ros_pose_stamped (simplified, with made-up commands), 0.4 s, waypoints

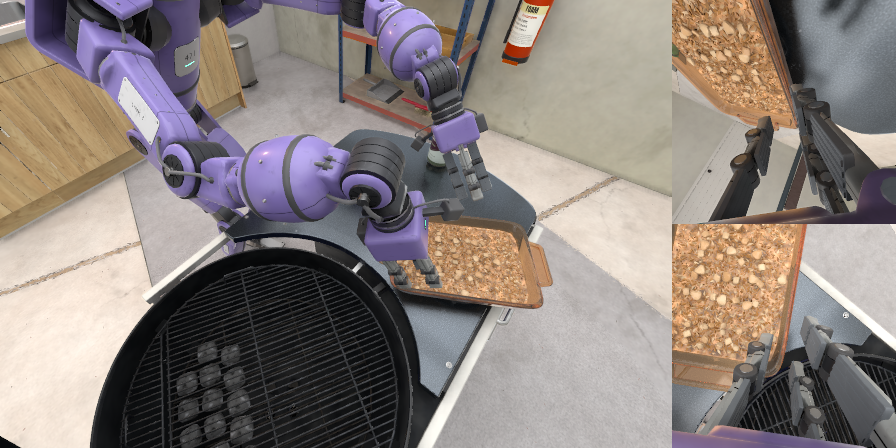R 827 -271 137, 37 15 -92, 27 -96 -4, 26. L 872 -10 129, 61 -28 -74, -20 86 -48, 26. Camera 828 -577 624, -30 54 -79, 89 46 -2
right_pose: {position: {x: 0.8273, y: -0.2706, z: 0.1367}, orientation: {x: -0.970, y: -0.132, z: -0.200, w: 0.049}}
right_gripper: {position: 0.0262}
left_pose: {position: {x: 0.8724, y: -0.0101, z: 0.1288}, orientation: {x: -0.172, y: 0.918, z: -0.206, w: 0.292}}
left_gripper: {position: 0.0262}

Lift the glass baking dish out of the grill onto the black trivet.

right_pose: {position: {x: 0.8194, y: -0.2738, z: 0.1677}, orientation: {x: -0.970, y: -0.132, z: -0.198, w: 0.049}}
left_pose: {position: {x: 0.8588, y: -0.0044, z: 0.1659}, orientation: {x: -0.171, y: 0.919, z: -0.206, w: 0.288}}
